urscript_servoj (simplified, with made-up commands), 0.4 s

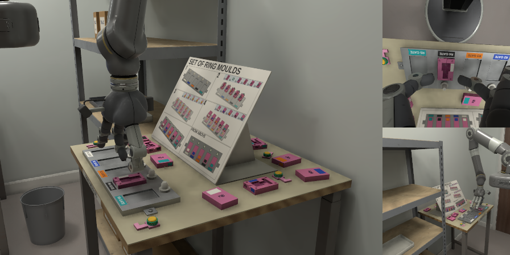R joints 4 52 -12 142 -33 -19 -60, 322 -76 62, 0 2 -100, -1 100 2, 49, tips 0 -38 160, 30 125 156, 0 35 161, -30 122 160. Torso joints 982. Base. Camera 95 -827 376, 45 85 -28, 89 -46 0
servoj([0.0737, 0.9074, -0.2010, 2.4807, -0.5775, -0.3356, -1.0514])
rq_move(172)
set_thumb([0.000, -0.038, 0.160])
set_index([0.030, 0.125, 0.156])
set_middle([0.000, 0.035, 0.161])
set_ring([-0.030, 0.122, 0.160])
set_torso([0.982])
set_base([0.000, 0.000, 0.0000])

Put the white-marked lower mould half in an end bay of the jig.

servoj([0.0518, 0.9745, -0.2100, 2.4509, -0.5357, -0.3817, -1.0485])
set_index([0.030, 0.124, 0.156])
set_ring([-0.030, 0.125, 0.157])
